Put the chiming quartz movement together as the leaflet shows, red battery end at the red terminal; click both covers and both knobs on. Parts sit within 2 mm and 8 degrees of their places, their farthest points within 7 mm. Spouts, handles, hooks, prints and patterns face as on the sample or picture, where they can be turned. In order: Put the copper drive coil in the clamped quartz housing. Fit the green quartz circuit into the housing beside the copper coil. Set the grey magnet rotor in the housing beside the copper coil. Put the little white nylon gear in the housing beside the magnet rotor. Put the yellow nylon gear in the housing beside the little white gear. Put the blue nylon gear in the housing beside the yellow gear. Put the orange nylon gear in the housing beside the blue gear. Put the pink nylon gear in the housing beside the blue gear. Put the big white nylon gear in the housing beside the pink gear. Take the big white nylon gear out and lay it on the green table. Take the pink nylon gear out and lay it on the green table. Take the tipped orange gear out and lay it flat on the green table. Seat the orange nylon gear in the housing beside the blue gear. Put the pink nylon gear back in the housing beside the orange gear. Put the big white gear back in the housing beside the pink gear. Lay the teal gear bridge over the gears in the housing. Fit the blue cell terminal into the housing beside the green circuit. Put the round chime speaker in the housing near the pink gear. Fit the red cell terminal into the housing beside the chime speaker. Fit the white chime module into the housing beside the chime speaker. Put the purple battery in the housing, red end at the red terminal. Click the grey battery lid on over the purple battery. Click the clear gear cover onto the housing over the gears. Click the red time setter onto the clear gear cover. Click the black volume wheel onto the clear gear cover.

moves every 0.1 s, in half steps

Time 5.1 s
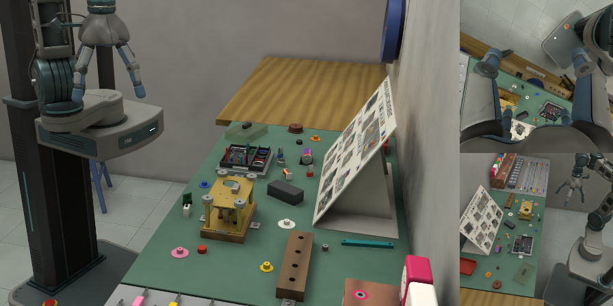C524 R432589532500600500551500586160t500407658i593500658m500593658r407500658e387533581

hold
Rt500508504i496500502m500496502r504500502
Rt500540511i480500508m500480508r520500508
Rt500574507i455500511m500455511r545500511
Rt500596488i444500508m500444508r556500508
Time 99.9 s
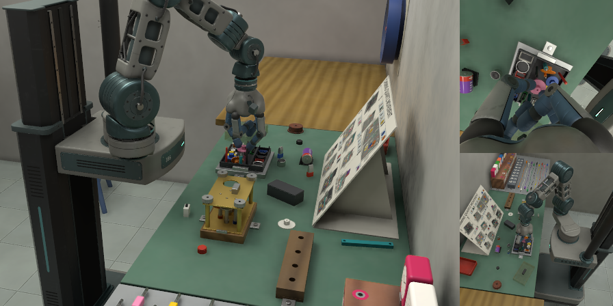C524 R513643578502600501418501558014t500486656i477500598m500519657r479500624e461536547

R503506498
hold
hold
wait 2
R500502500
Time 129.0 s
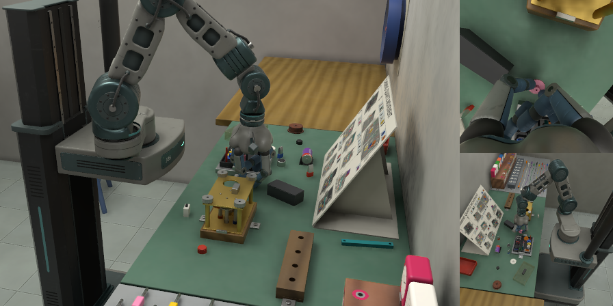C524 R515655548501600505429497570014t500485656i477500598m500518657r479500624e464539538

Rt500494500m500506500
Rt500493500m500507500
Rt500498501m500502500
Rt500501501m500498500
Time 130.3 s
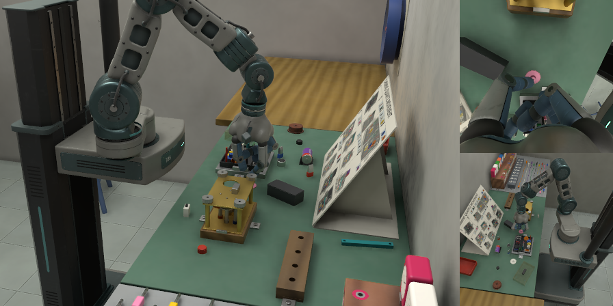C524 R514648551495599509446490583021t500480657i477500598m500520657r479500624e461538537

R488464527512546516500
R486468528513548515500
R484474532513548515500
R481482536515546514500
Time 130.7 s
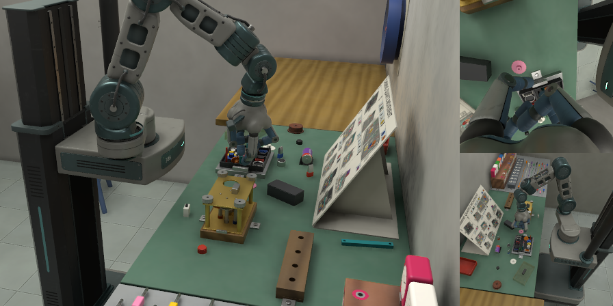C524 R510641558490597520479478595021t500480657i477500598m500520657r479500624e460537536

R480488539516546512500
R480496539515542510500
R479500537513534507500
R483506528512526505500
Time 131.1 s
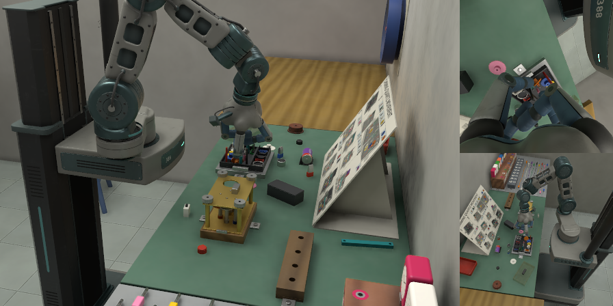C524 R506641566491594532507468595021t500480657i477500598m500520657r479500624e457536535

R488508520508518502500
hold
R499504503
hold
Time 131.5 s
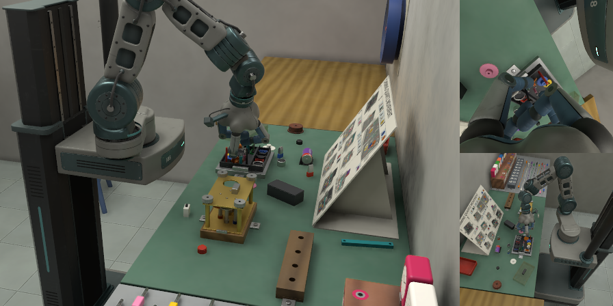C524 R505642568492593535512466593021t500480657i477500598m500520657r479500624e457536535

hold
R500500500
hold
hold
Rt500510500m500495500
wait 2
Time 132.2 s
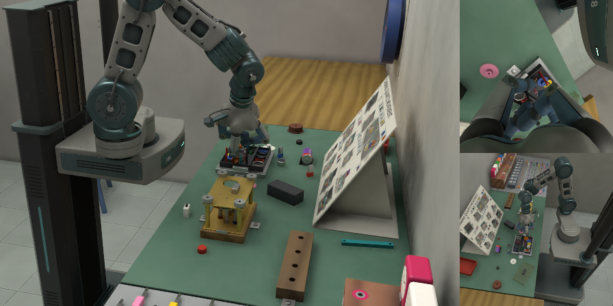C524 R505642568492593535512466593011t500488658i477500598m500517657r479500624e457536535

hold
hold
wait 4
R500502500
R499506498
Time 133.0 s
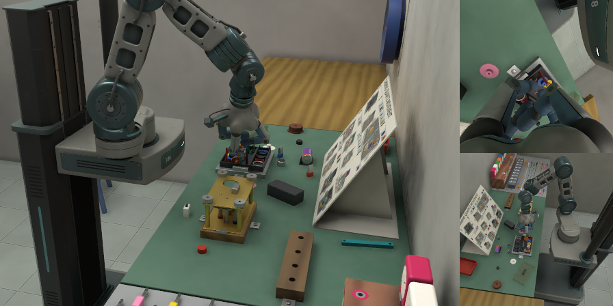C524 R505642568492593535512466593006t500490657i477500598m500515657r479500624e457536535

R499510498
R500512500500502500500
R500512500
R498512501
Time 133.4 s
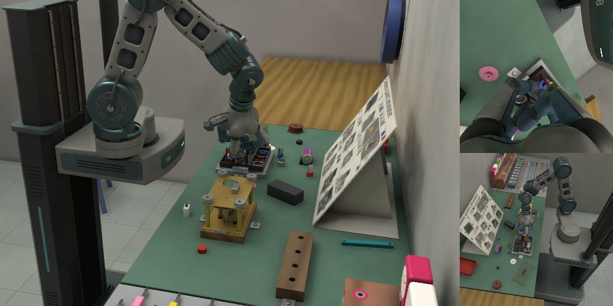C524 R505645567493593535513466593006t500490657i477500598m500515657r479500624e458537535

R498512501
R501510502
R502506503
R502504503
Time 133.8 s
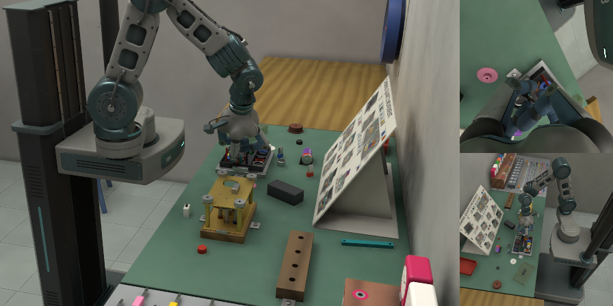C524 R505646568493593535513466593006t500490657i477500598m500515657r479500624e460537535

R500502504
R500502504
R500502504
R500502504
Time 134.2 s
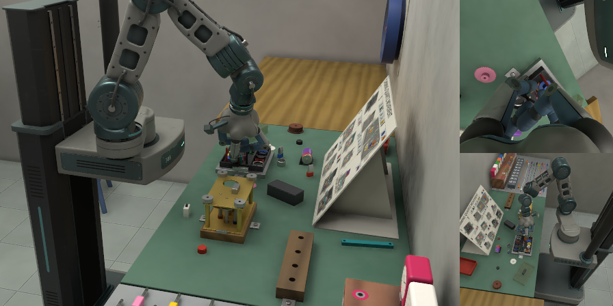C524 R505647569493593535513466593006t500490657i477500598m500515657r479500624e460537536

hold
R501502502
R501502502
hold
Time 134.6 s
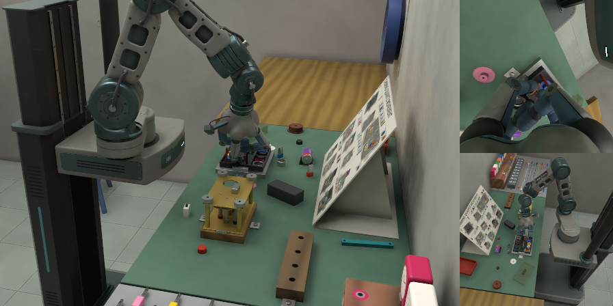C524 R506647569493593535513466593006t500490657i477500598m500515657r479500624e461537536

R501500502
hold
hold
hold
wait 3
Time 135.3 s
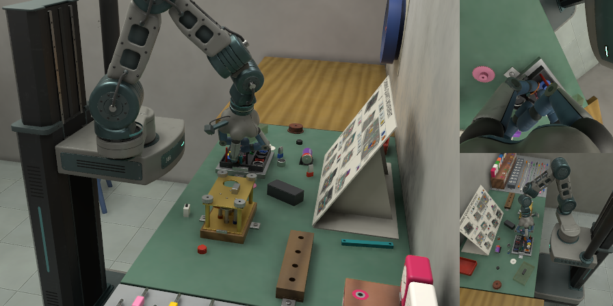C524 R506647569493593535513466593006t500490657i477500598m500515657r479500624e461537536

Rm500499500
hold
Rm500499500
Rm500499500
Rm500499500
Rm500499500
Rm500499500
Rm500499500
Rm500499500
Rm500499500
Rm500499500
Rm500499500
Rm500499500
Rm500499500
Rm500499500
Rm500499500
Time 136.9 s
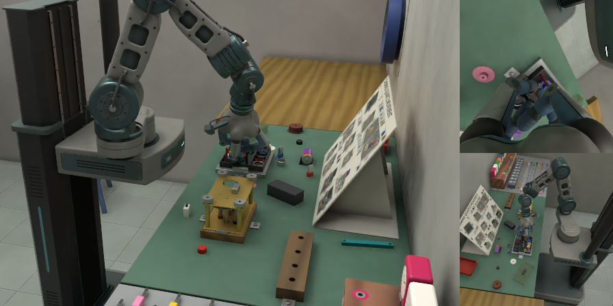C524 R506647569493593535513466593002t500490657i477500598m500512657r479500624e461537536

Rm500499500
Rm500499500
Rm500499500
Rm500499500
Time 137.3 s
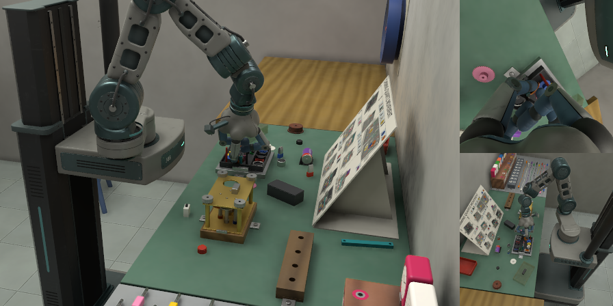C524 R506647569493593535513466593002t500490657i477500598m500511657r479500624e461537536

hold
Rt500501500m500499500
hold
Rt500502500m500499500
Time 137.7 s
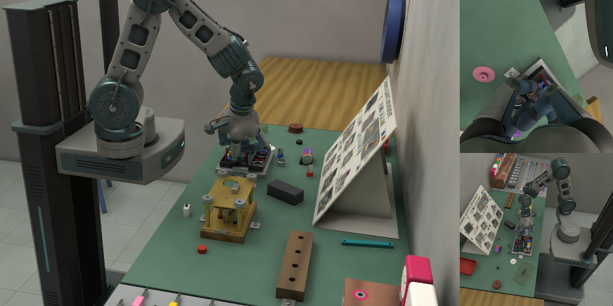C524 R506647569493593535513466593001t500490658i477500598m500510658r479500624e461537536

R501498502
R501496502t500502499
R500496500m500498500
R498496501t500500499
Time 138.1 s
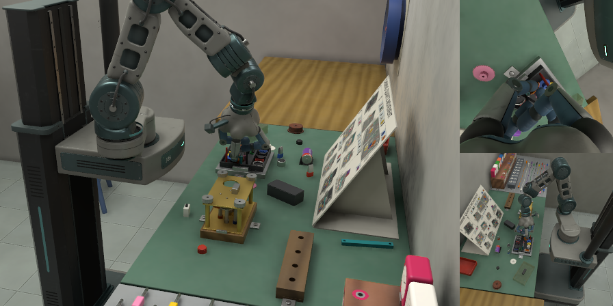C524 R506647569493593535513466593001t500491658i477500598m500511658r479500624e460537536

R500496500m500497499
R500496500t500499500
Rt500500499m500499499
hold
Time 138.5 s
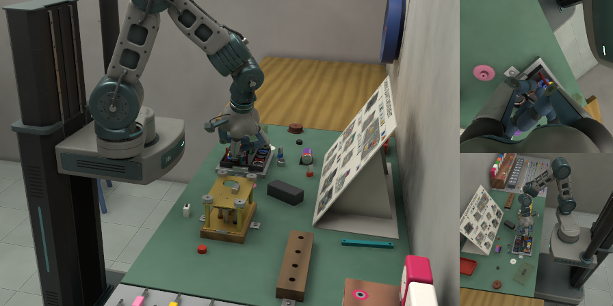C524 R506646569493593535513466593001t500489657i477500598m500509658r479500624e460537536

Rt500502500m500501500
Rt500502500
hold
Rt500501500m500499500
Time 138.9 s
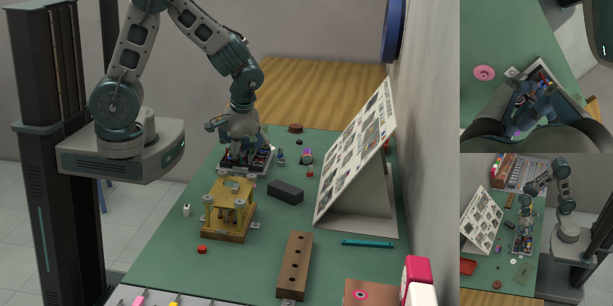C524 R506646569493593535513466593001t500491657i477500598m500510658r479500624e460537536

hold
hold
hold
Rt500499500
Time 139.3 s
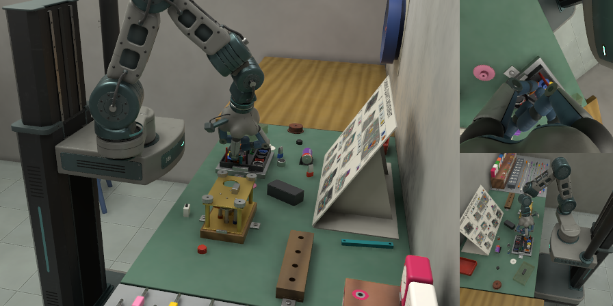C524 R506646569493593535513466593000t500491658i477500598m500510658r479500624e460537536

R500494500m500501500
R498486501t500499500
R497476499m500500499
R497466499
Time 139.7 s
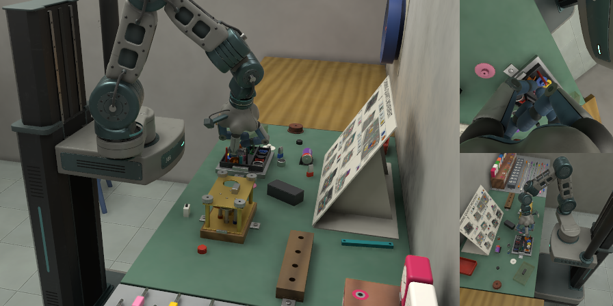C524 R505642569493593535513466593001t500490658i477500598m500510658r479500624e458536536

R495462496t500501500
R496464493
R497470490497502504500
R495476487492504507500
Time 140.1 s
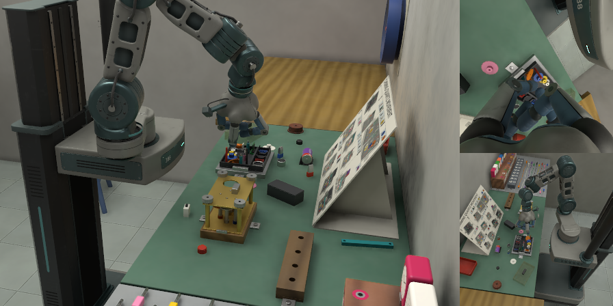C524 R504635568492594534514467593000t500491658i477500598m500510657r479500624e453535535

R492484482487508510500
R491490475482510513500m500499500
R491494471480510514500
R493498472479512516500
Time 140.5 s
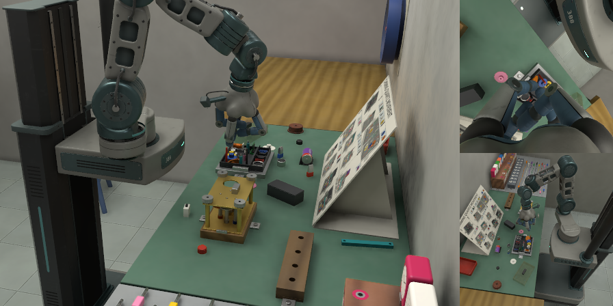C524 R502633562486596523523481595000t500491658i477500598m500509657r479500624e452534536

R491502473479512516500
R492504474478514517500
R493504476478512517500
R493506476479512519500
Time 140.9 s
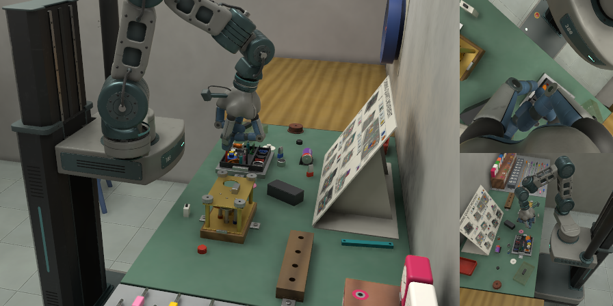C524 R501634556475596510534499594000t500491658i477500598m500509657r479500624e456535537

R493508479480512518500
R493510479480514518500
R494510478480514518500e536514507
R494512478481512520500e542518509
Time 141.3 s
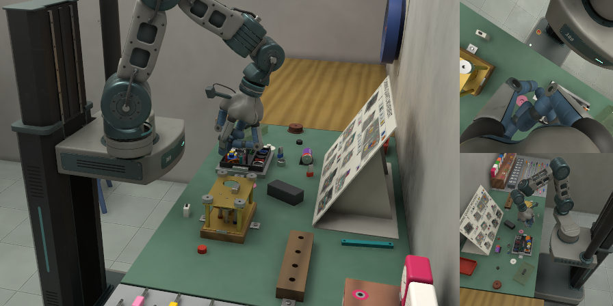C524 R499636551463593500542517589000t500491658i477500598m500509657r479500624e463536539

R494514481481512520500
R495516482481512520500
R495518480482512521500
R494520478482512521500
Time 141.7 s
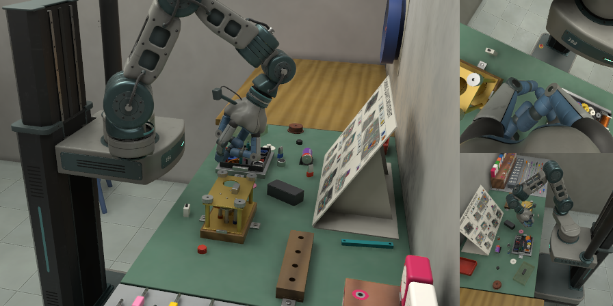C524 R497639547449586493546535582000t500491658i477500598m500509657r479500624e472540541

R495522480484512520500
R494524481486512520500
R495526482487510517500
R496528484488508516500
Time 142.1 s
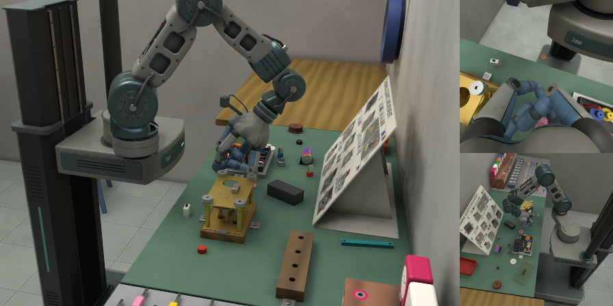C524 R496644543437577489546549574000t500491658i477500598m500509657r479500624e483545542

R499528489491506512500
R499528494493504508500
R499524498
R500522500498502501500
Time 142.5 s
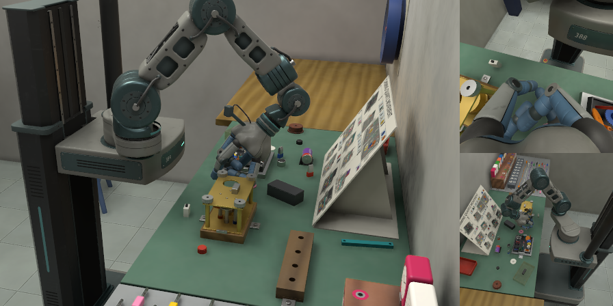C524 R495649542432573488545554571000t500491658i477500598m500509657r479500624e490549543

R500516500
R500508500
hold
hold
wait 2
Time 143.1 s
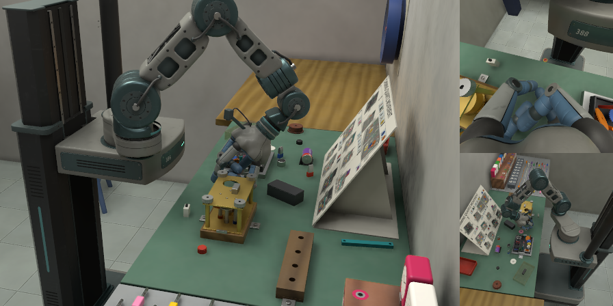C524 R495651542432573488546554570000t500490658i477500598m500509657r479500624e492550543

Rt500498500
hold
hold
Rt500498500
hold
Rt500498500
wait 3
R503492496503496494500
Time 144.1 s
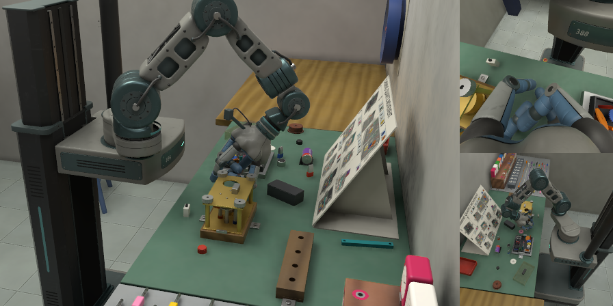C524 R496651541432573488546554570003t500487658i477500598m500509657r479500624e492550543

R509482495507494487500
R514474501512490477500
R519470510519486469500
R516472521525482463500
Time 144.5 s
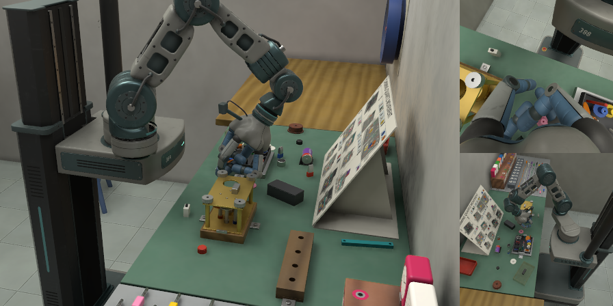C524 R499646543448585492548537579003t500487658i477500598m500509657r479500624e481544541

R513476527529482461500
R511482533531482462500
R509486532531482462500
R504488532532482463500
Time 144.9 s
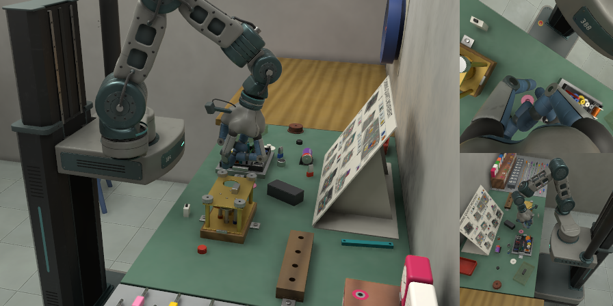C524 R502643549474596506542506590003t500487658i477500598m500509657r479500624e464537538

R502490531535480464500
R500494532538480465500m500501500
R500496532538482465500
R501496534537482468500
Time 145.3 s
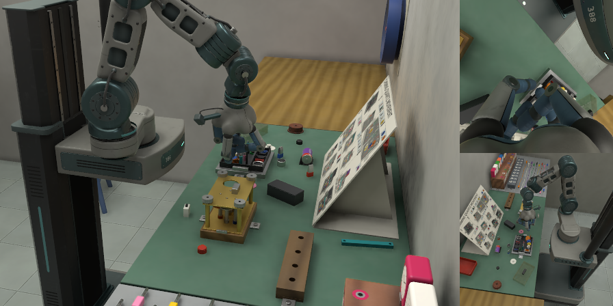C524 R503641557496596528527474593004t500487658i477500598m500510657r479500624e451535534

R502498536538482469500
R504504535536484475500
R502508531530488481500m500499500
R504512523522490485500
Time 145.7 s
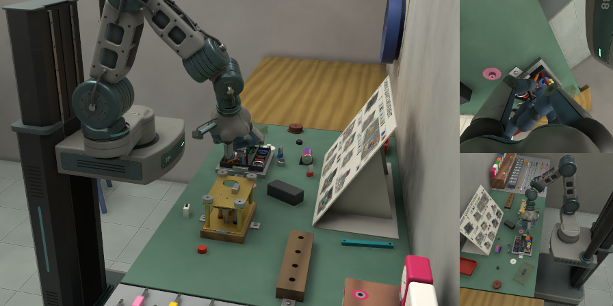C524 R503642565507587549510450586004t500487658i477500598m500510657r479500624e449536531

R501514513515494489500e514516488
R500512504510496494500e508514489
hold
hold
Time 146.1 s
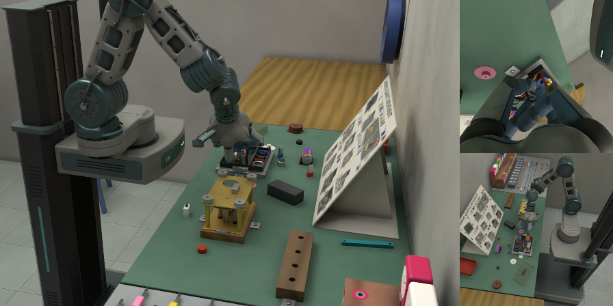C524 R504644566509583555506445583003t500487658i477500598m500509657r479500624e451538529

Rm500501500
hold
hold
R500504500
R499506498
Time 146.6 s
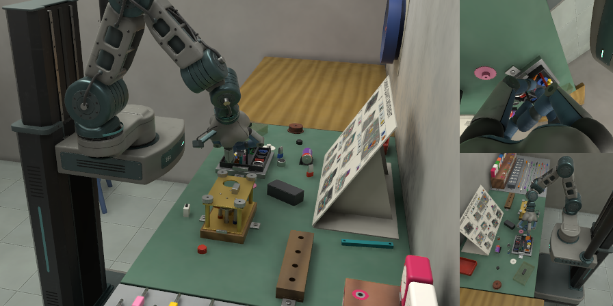C524 R504644566509583555506445583004t500487658i477500598m500510657r479500624e452538529

R499508498
R500510500m500499500
R500510500
R500508500
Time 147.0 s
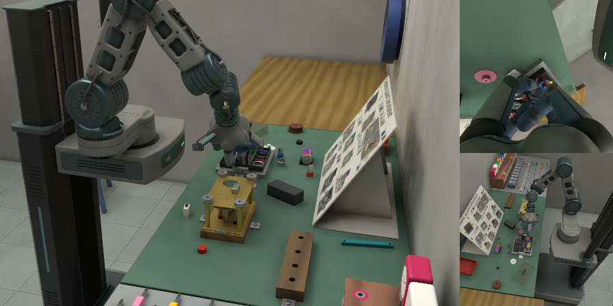C524 R504646566509583555506445583004t500487658i477500598m500509657r479500624e453539529

R500504500
R501502502
R500500504498500501500
R500500504m500501500
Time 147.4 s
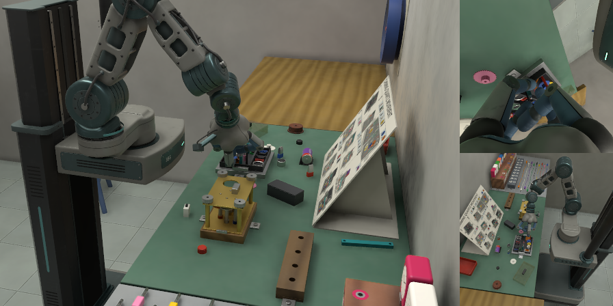C524 R504647566509584554506445584003t500487658i477500598m500509657r479500624e453539529

R500498504499500503500
R501498506
R501498506499500503500
R501498506
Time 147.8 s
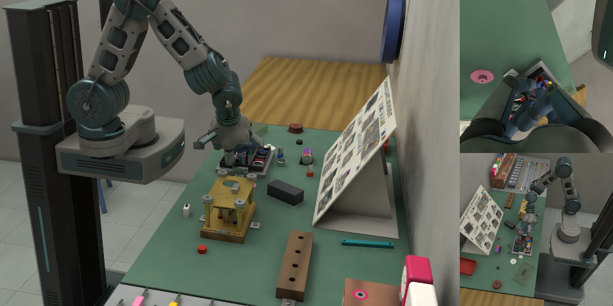C524 R504646567507584554507446584004t500487658i477500598m500510657r479500624e454539530

R501498506498500501500
R501500506497502502500m500499500
R501500506493502504500
R501500506488500502500
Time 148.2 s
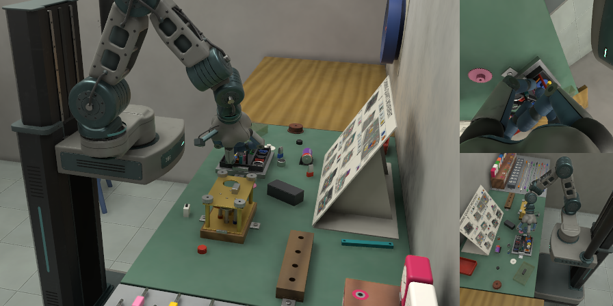C524 R504646568506586551509449586004t500487658i477500598m500509657r479500624e454538531

R503498505485500502500
R502498508485500502500
R503498505485502502500
R501500506485502502500m500501500
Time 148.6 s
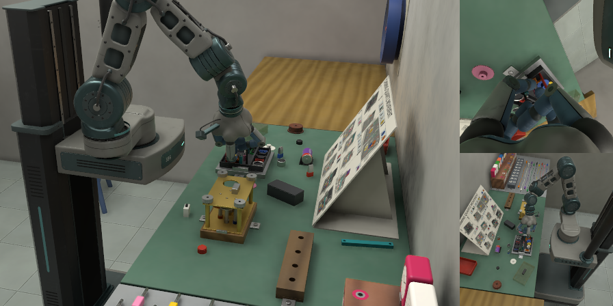C524 R504646569505591541510459591003t500487658i477500598m500509657r479500624e452537534

R501500506483500503500
R501500506483500503500
R504498507485500502500t500499500
R501498506485502502500
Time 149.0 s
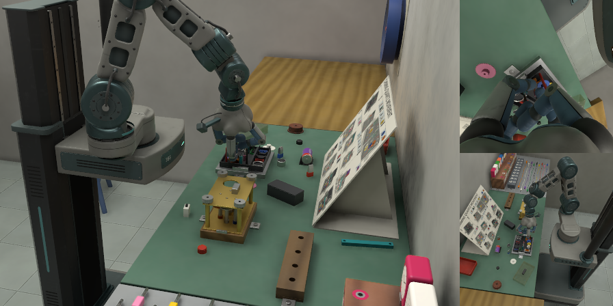C524 R505646570504595530511470595005t500486658i477500598m500510657r479500624e451536537

R503500505484502500500
R501500506483500503500m500499500
R501500506483500503500
R504500507485502502500t500501499
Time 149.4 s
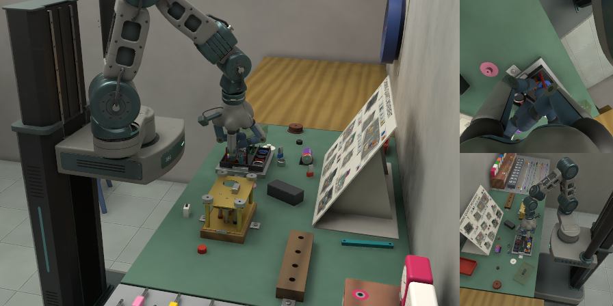C524 R505646571503598518512481598005t500485658i477500598m500509657r479500624e452535539

Rt500502499
Rt500502499
Rt500501500
Rt500501500m500501500
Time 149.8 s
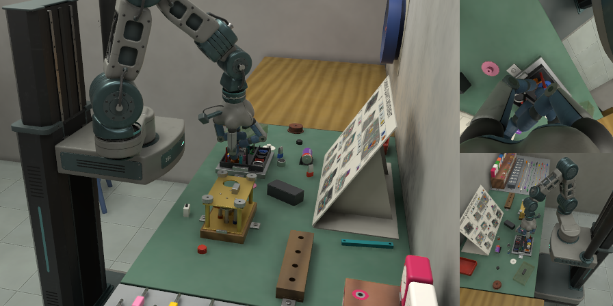C524 R505646571503599516513484598003t500487657i477500598m500509657r479500624e452535540

hold
hold
R499502498504504500500t500500501
R498502497508508502500t500499501
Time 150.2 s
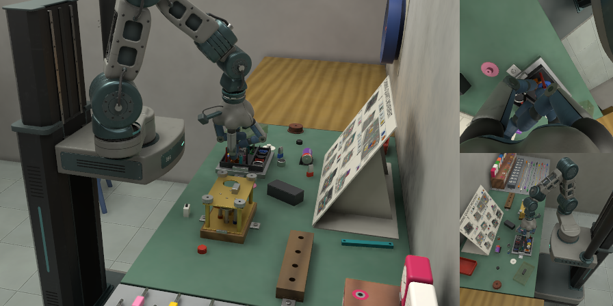C524 R505646571503598518515482597003t500487657i477500598m500510657r479500624e452535540

R497500495511510503500t500498501
R497500495513510502500t500498501m500499500
R497500495513510502500t500498500
R496500493512510500500
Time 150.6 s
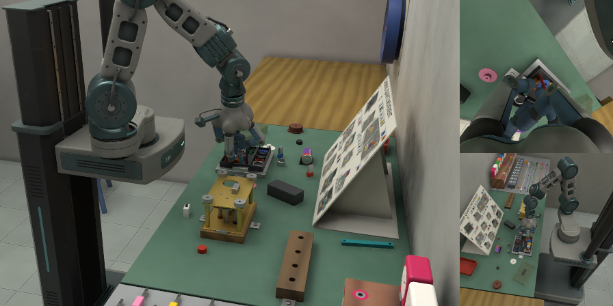C524 R504646570503597526522474594005t500485658i477500598m500509657r479500624e452535538

R497502495512510500500t500501499
R496502497512510500500
R495502498512508500500
R496502497512508500500m500501500
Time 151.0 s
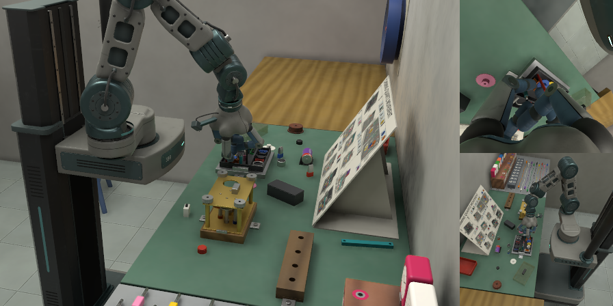C524 R503646570505594533528467590004t500486657i477500598m500509657r479500624e451535537

R496502497512508500500
R497502499511508499500
R497500499511506499500
R497500499509506500500
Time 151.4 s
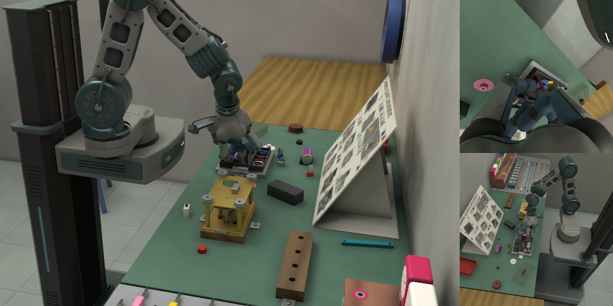C524 R503646570507591540532459586005t500486657i477500598m500510657r479500624e450536535

R497502499506504499500
R497502499506504499500m500499500
R497500499506504499500
R499500498506504499500
